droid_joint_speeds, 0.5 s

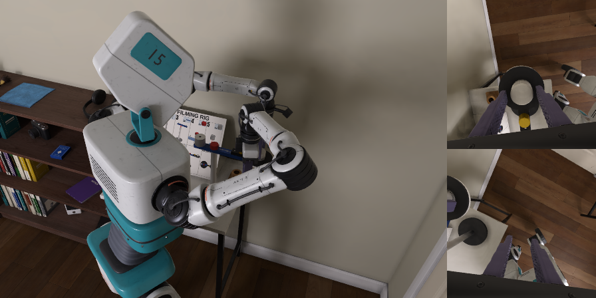R joints 137 38 -116 118 -56 80 108, 355 -150 1088, 0 0 -100, -63 -77 0, 39. L joints 109 -5 -102 53 -67 91 -1, 524 -41 1062, 0 0 -100, -84 -54 0, 60. Torso joints 384. Base. Camera -310 -801 1929, 51 60 -61, 78 -63 4

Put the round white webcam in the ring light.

[0.00, 0.00, 0.00, 0.00, 0.00, 0.00, 0.00, 0.70, 0.20, 0.28, 0.05, 0.35, 0.10, 0.08, 0.00, 0.53, 0.001, 0.000, 0.000, 0.000]
